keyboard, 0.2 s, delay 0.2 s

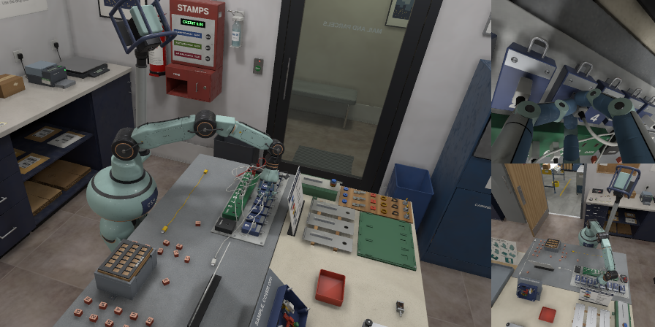R 182 1084 1444, -10 95 -29, -29 -31 -91, 4, tips 0 -3 141, 13 3 145, -13 4 145. Base. Camera 2023, 4 53 85, 100 -8 0

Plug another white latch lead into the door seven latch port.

> r4 x4 thumb 0 -6 3 index 7 3 6 middle -7 4 5
